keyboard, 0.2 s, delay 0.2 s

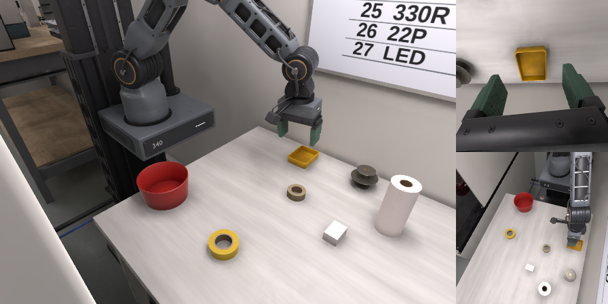R 176 386 645, 9 100 2, -78 6 62, 80. Camera 483, -2 56 83, 100 3 0

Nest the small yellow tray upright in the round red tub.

> d5 f12 w3 i3 e1 l1
